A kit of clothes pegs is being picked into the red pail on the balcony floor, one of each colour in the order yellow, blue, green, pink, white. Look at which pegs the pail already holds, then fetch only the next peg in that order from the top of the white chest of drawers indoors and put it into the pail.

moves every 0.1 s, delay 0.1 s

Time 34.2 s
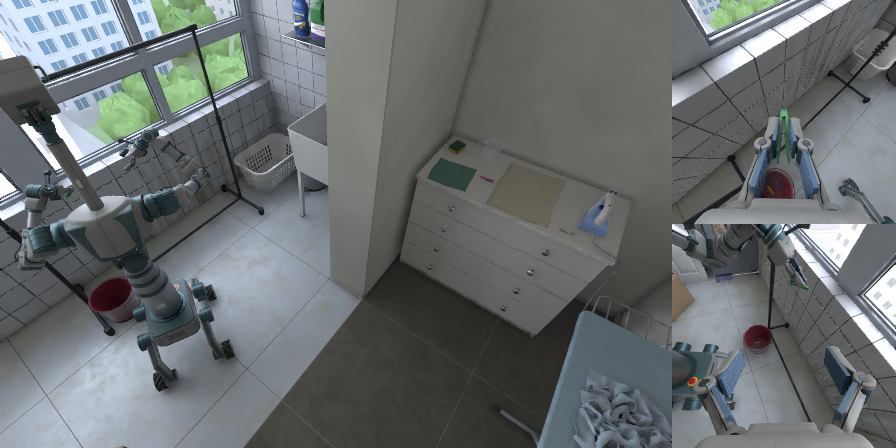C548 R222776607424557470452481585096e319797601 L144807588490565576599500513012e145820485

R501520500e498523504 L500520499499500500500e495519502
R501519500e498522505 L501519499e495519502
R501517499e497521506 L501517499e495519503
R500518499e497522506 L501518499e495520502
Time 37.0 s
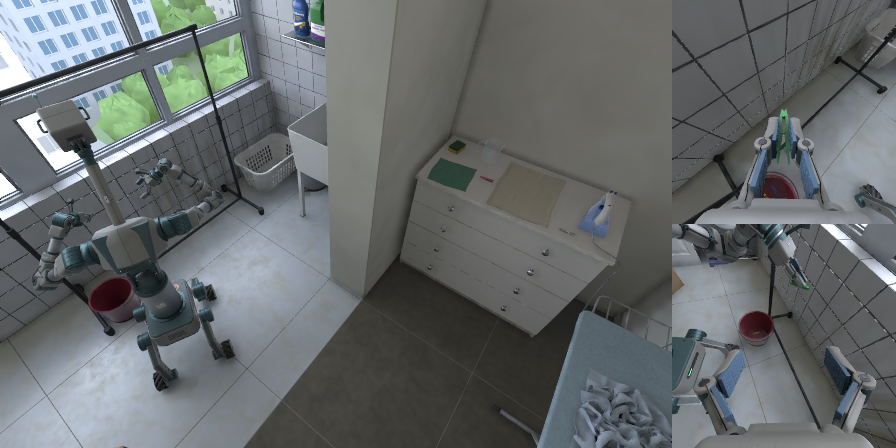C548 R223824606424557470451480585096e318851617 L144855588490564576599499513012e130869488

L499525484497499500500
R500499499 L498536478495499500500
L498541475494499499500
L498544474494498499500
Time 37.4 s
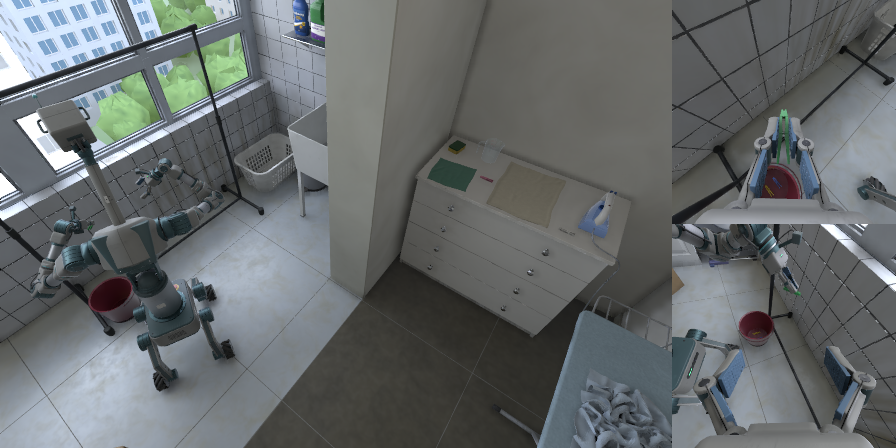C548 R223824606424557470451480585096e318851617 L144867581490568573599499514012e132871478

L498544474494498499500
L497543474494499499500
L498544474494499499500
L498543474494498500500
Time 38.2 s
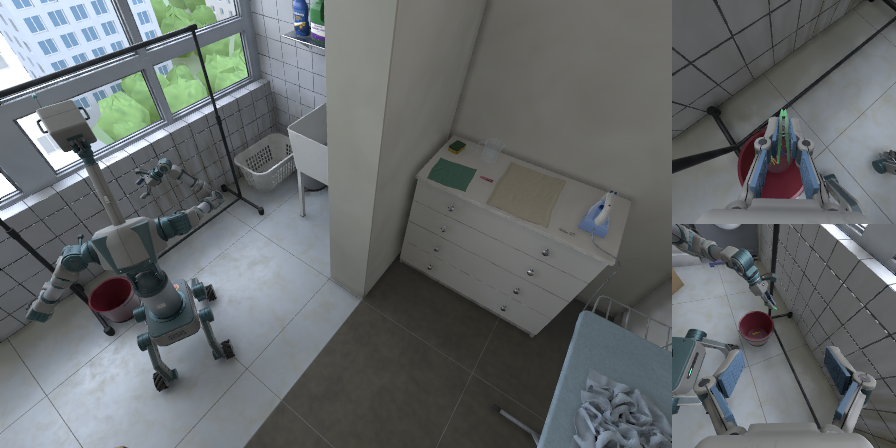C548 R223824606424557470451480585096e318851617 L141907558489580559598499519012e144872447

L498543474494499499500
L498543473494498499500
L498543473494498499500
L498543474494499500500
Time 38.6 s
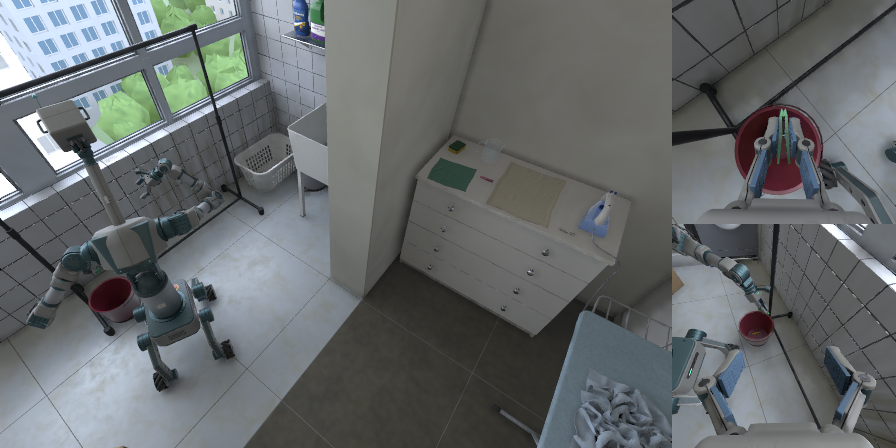C548 R223824606424557470451480585096e318851617 L140927546490585552598499521012e150872439

L498543474494499500500
L498543474495498499500
L498542474495498499500
L499536477495499499500
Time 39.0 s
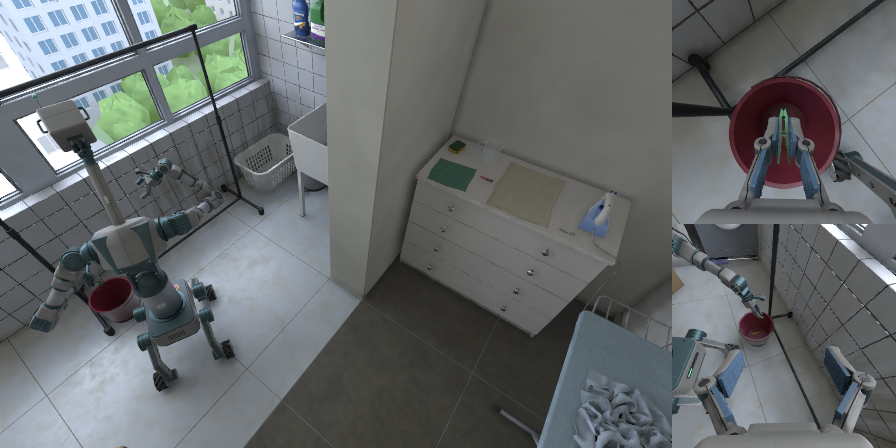C548 R223824606424557470451480585096e318851617 L139947534490589544597500523012e156873435

L499527483496499500500e502504502
L499514490
L500503497499500500500
hold
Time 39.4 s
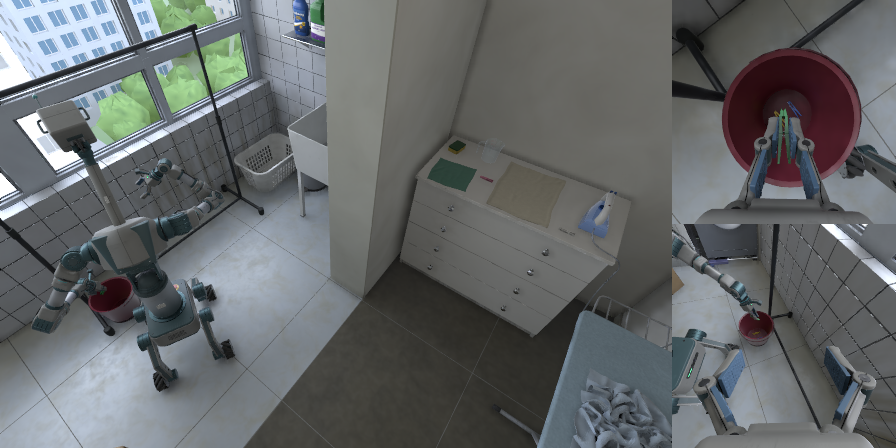C548 R222824606424557470451480585096e318851617 L139958528490591540597501524012e158874435

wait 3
L500498500
hold
L500498500
hold
hold
L499511504500496500500
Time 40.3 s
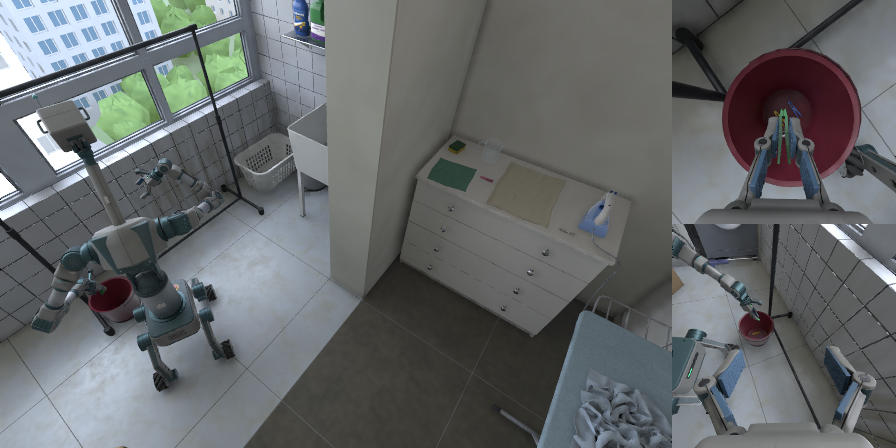C548 R222824606424557470451480585096e318851617 L139957528490591539597500524012e157874435

L497525509501493500500
L496535512501491500500
L495540514501489501500
L496543514501489501500
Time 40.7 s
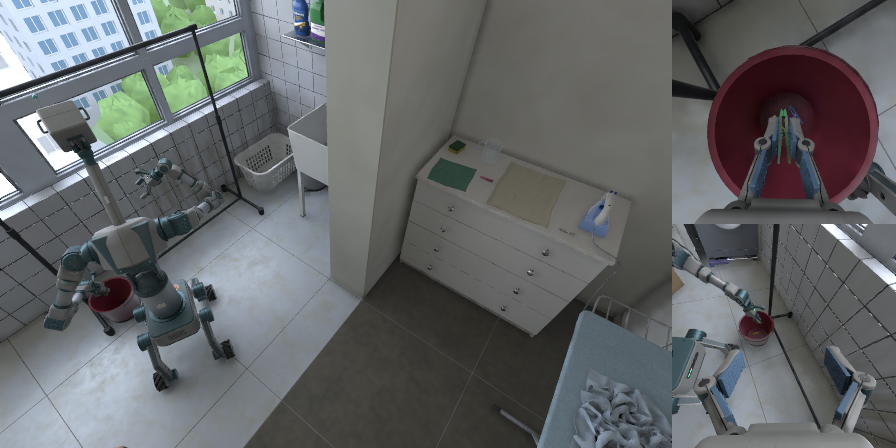C548 R222824606424557470451480585096e318851617 L137970533486591539594500534012e163882441

L496544513501489501500
L497545511500491500500
L499545508500493500500
L499546505
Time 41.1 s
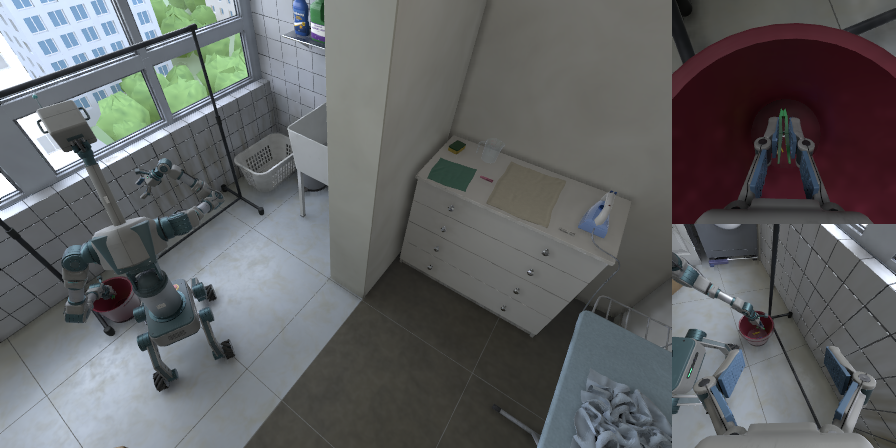C548 R223824606424557470451480585096e318851617 L135991538481591537588499547012e172894456

L500544502500498501500
L501536500
L501527500500500500500
L501518500
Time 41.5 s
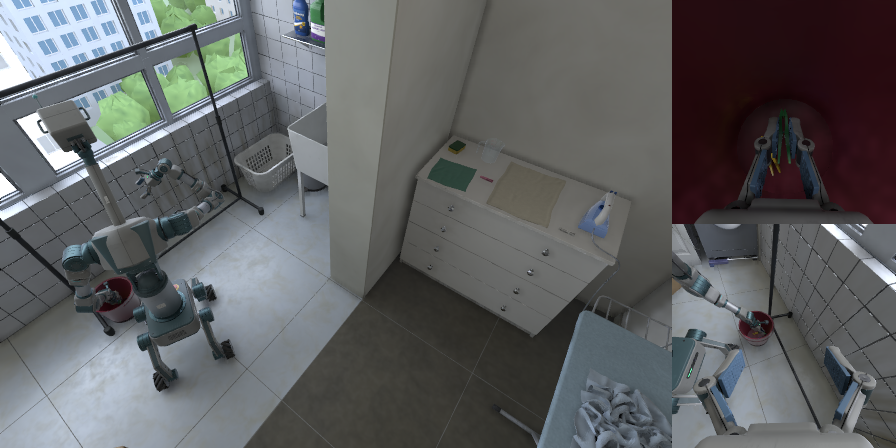C548 R223824606424557470451480585096e318851617 L135999539479591537587500550012e174899472

L501513499
L501510499
L500507500
hold
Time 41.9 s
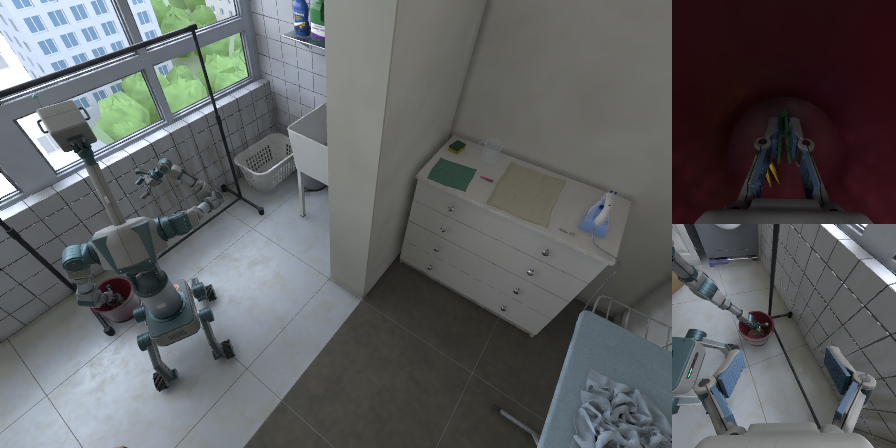C548 R223824606424557470451480585096e318851617 L135999539479591537587500549012e172900482

L500499499
hold
hold
L500498500500500500519
hold
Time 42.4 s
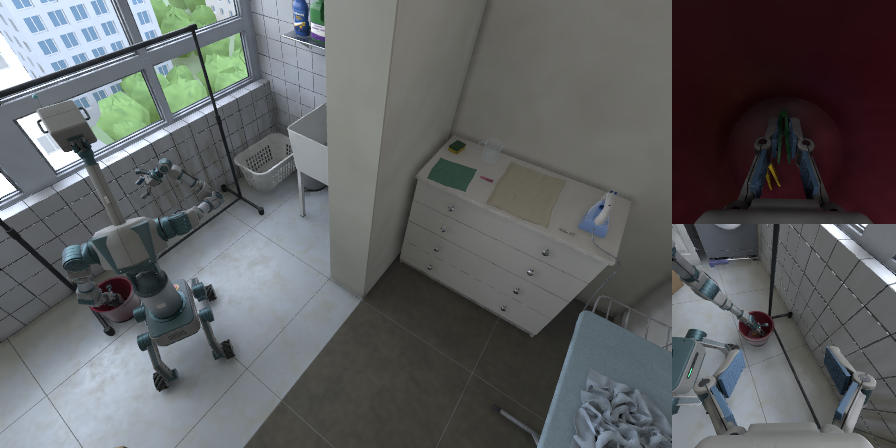C548 R223824606424557470451480585096e318851617 L135999539479591537587500549012e171899484

hold
hold
L501495500500500500503
L501484500
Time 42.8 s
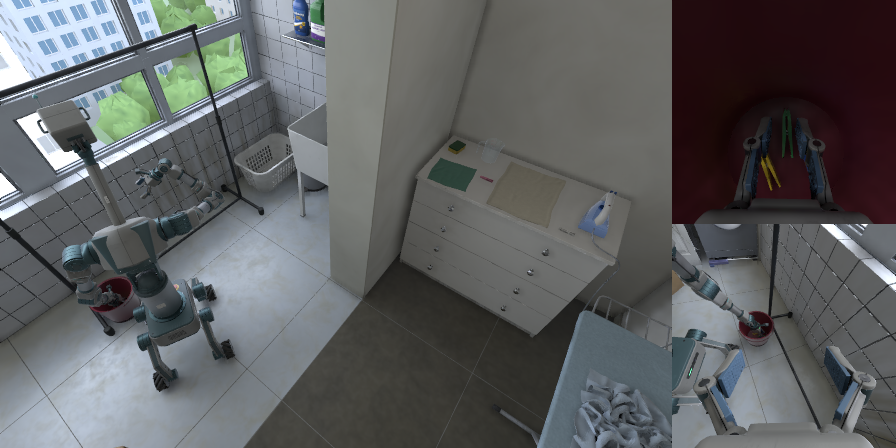C548 R223824606424557470451480585096e318851617 L135999539479591537587500549031e171899484

L501472499500500500504
L499460499
L499453499500500501504
L499451499e499491465
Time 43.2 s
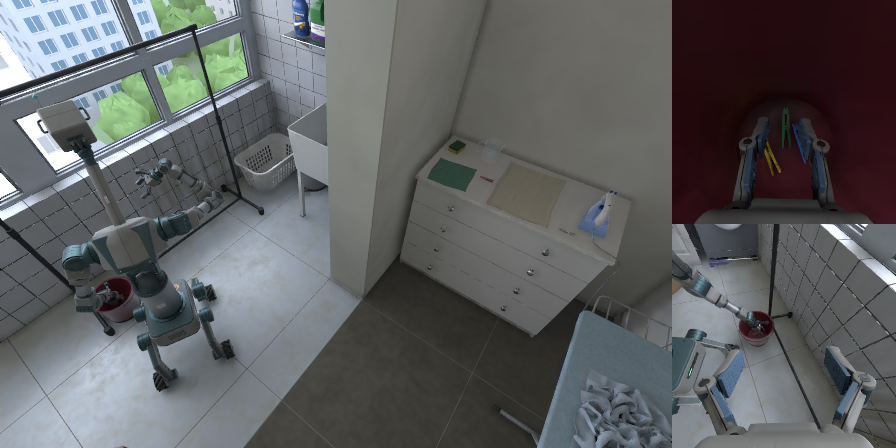C548 R223824606424557470451480585096e318851617 L135999539479591537587500549038e174899471

L501452500501500500504
L501452499
L502452497501500500515
L502451496502500501500
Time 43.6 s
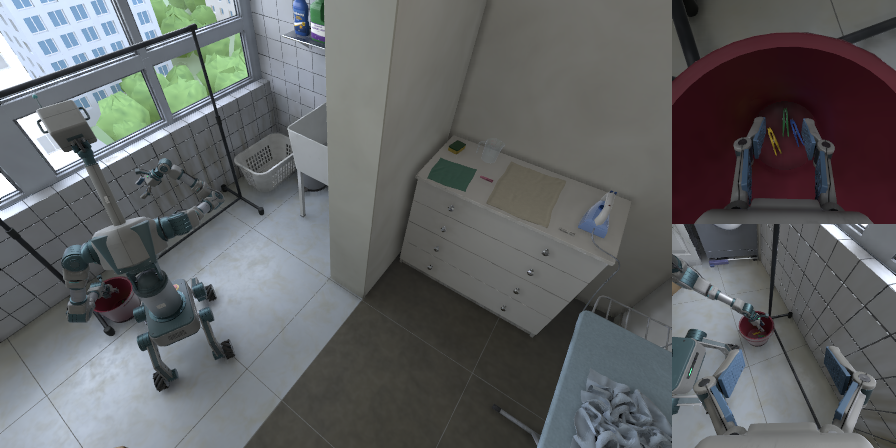C548 R223824606424557470451480585096e318851617 L135985539479591537587500550047e174895455

L503452494503500502528
L506453491505500502500
L507455489506500503526
L506460490505500503500
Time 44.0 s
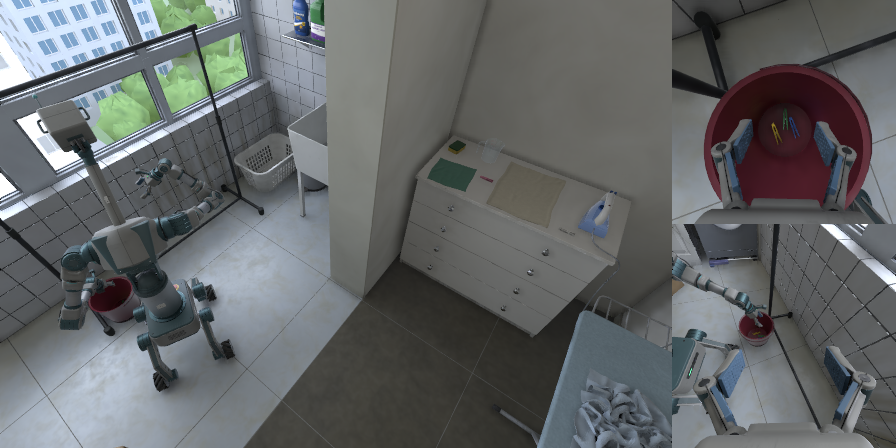C548 R223824606424557470451480585096e318851617 L137964536476588541587500550083e174889443

L505469492504501502500e509492484
L503483496e507497493
L502494499e503500499
Le500501502
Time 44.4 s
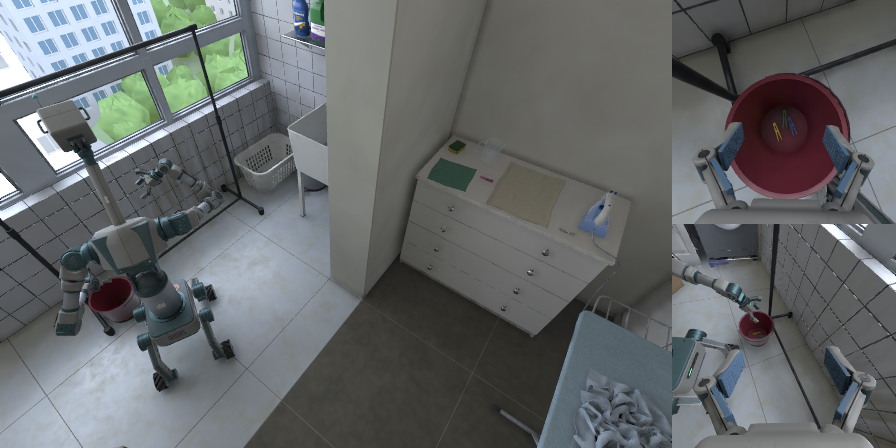C548 R223824606424557470451480585096e318851617 L139951533474585546587500549096e178884435

hold
hold
L500498499
hold
hold
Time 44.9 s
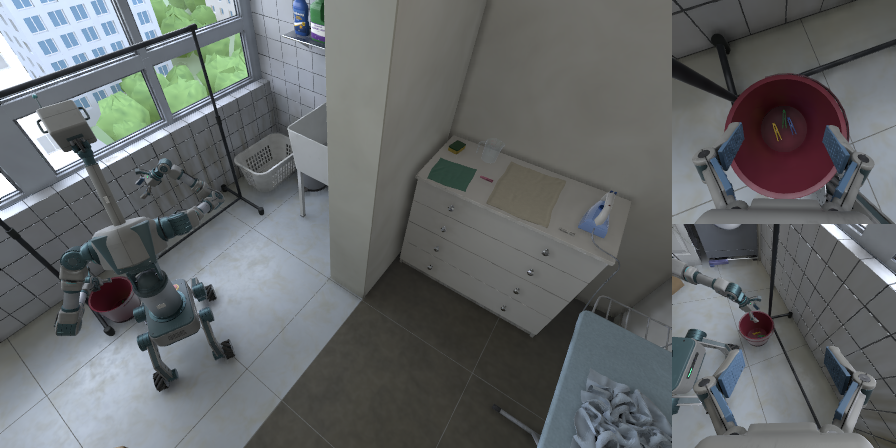C548 R223824606424557470451480585096e318851617 L139951533474585546587500549096e178884434

hold
hold
hold
hold
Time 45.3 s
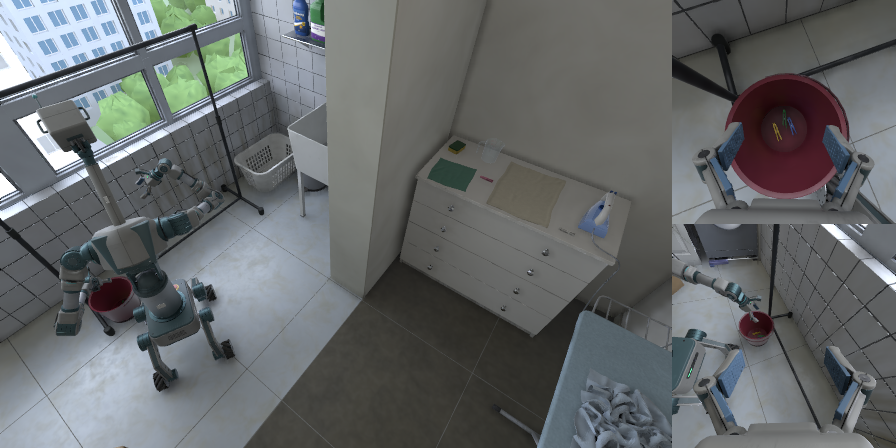C548 R223824606424557470451480585096e318851617 L139951532474585546587500549096e178884434

hold
hold
hold
hold
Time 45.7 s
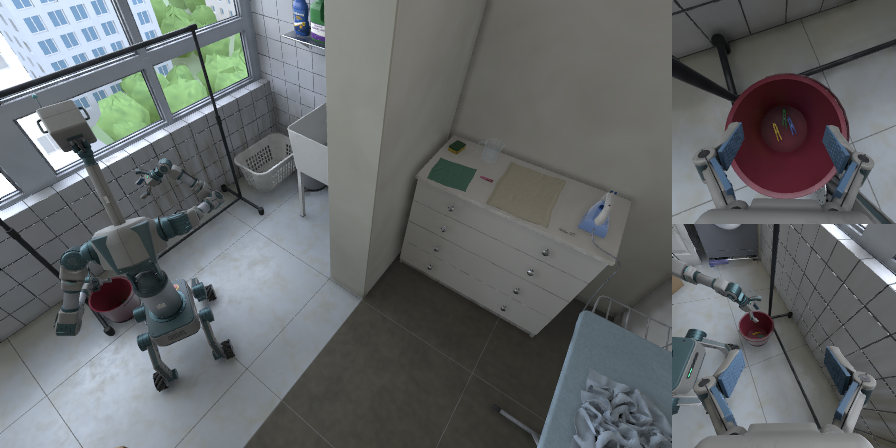C548 R223824606424557470451480585096e318851617 L139951532474585546587500549096e178884434

done
